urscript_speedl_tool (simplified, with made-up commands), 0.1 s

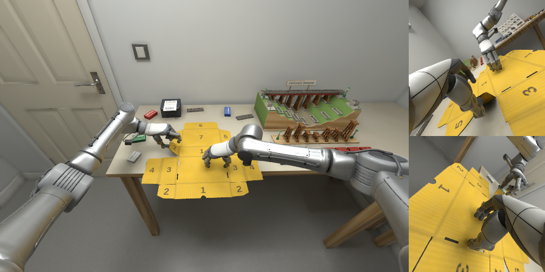R 57 611 494, 0 99 16, -99 -3 15, 59, tips 12 13 134, 25 88 135, 6 89 136, -11 89 131. L -144 569 582, 50 87 2, -87 50 -3, 27, tips 15 -21 122, 17 -81 123, 7 -47 80, -11 -44 71. Base. Camera 1480, 0 66 75, 100 0 0

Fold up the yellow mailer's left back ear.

right: speedl(in_tool([0.000, 0.000, 0.000, 0.00, 0.00, 0.00]), a=5)
right: rq_move(107)
right: set_thumb([0.000, 0.000, 0.000])
right: set_index([0.000, 0.000, 0.000])
right: set_middle([0.000, 0.000, 0.000])
right: set_ring([0.000, 0.000, 0.000])
left: speedl(in_tool([-0.001, -0.069, 0.015, 0.15, 0.01, 0.00]), a=5)
left: rq_move(193)
left: set_thumb([0.000, 0.000, 0.000])
left: set_index([0.000, 0.000, 0.000])
left: set_middle([0.000, 0.000, 0.000])
left: set_ring([0.000, 0.000, 0.000])
set_base([0.000, 0.000, 0.00])
